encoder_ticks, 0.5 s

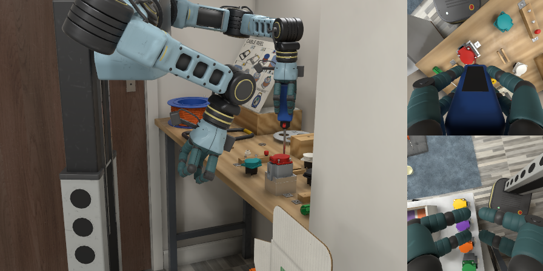R joints 40 97 -70 134 -95 88 116, 202 -375 196, -43 -10 -90, -23 97 0, 9, tips 19 -13 109, 19 12 109, -19 13 109, -19 -13 109. L joints 78 34 -85 104 -100 91 148, 444 90 247, 0 1 -100, 20 98 1, 32, tips 19 25 130, 19 -24 130, -19 -25 130, -19 26 131. Torso joints 829. Base. Camera 293 -1351 575, -6 96 -28, 100 6 -1
2503,3155,1256,3572,963,3054,3362,9,19,-13,109,19,12,109,-19,13,109,-19,-13,109,2932,2432,1086,3227,906,3086,3727,32,19,25,130,19,-24,130,-19,-25,130,-19,26,131,829,0,0,2048

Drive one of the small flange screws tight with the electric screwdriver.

2503,3154,1257,3571,964,3056,3363,9,19,-13,109,19,13,109,-19,13,109,-19,-13,109,2925,2449,1086,3244,899,3071,3727,17,18,2,123,23,12,112,-15,13,111,-15,-13,111,828,0,0,2048
